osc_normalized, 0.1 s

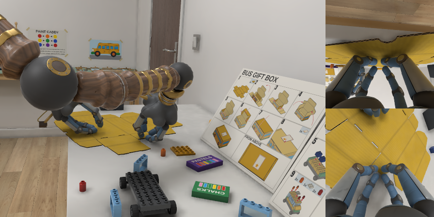R 732 -203 24, -2 59 -80, 100 3 0, 20, tips 0 -20 179, 19 0 179, 0 20 179, -17 0 177. L 590 -58 25, 73 -13 -67, -34 78 -53, 22, tips 0 17 175, 19 -4 176, 0 -24 179, -24 0 179. Base. Camera 191 -1131 371, 53 82 -23, 84 -53 6

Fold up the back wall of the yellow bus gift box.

[-0.005, 0.029, -0.001, 0.000, 0.000, 0.000, 0.80, 0.000, 0.000, 0.000, 0.000, 0.000, 0.000, 0.000, 0.000, 0.000, 0.000, 0.000, 0.000, 0.000, 0.000, 0.000, 0.000, 0.000, 0.000, 0.54, 0.000, 0.009, 0.001, 0.007, 0.003, 0.000, 0.000, 0.000, 0.000, 0.000, 0.000, 0.000, 0.000, 0.000, 0.000]
